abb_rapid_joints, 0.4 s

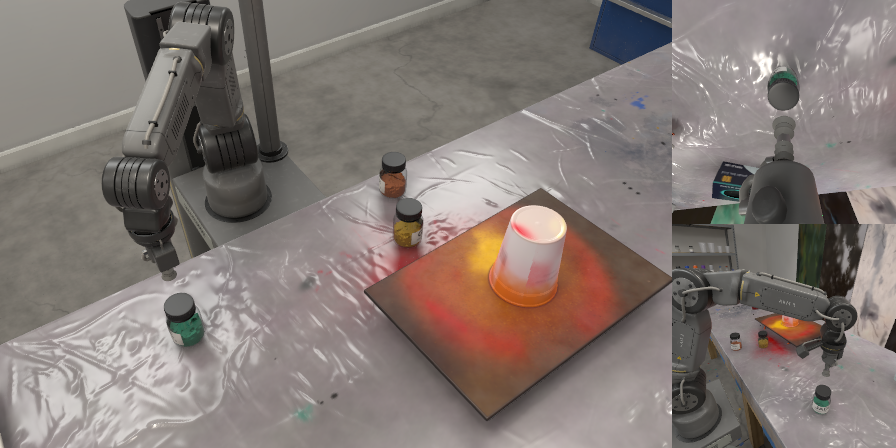R joints 12 13 -28 92 6 77 -40, 428 -258 1063, 0 0 -100, 0 100 0, 40. Torso joints 401. Base. Camera 1137 -348 1812, -62 35 -70, 53 85 -4
MoveAbsJ [11.6,12.9,-27.7,91.9,6.2,76.9,-40.2], vmax, fine, tool0;
g_MoveTo 40.0;
Set_torso [401.0];
Set_base [0.0,0.0,0.0];

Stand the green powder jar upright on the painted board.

MoveAbsJ [11.8,13.1,-27.8,92.5,6.2,75.9,-40.4], vmax, fine, tool0;
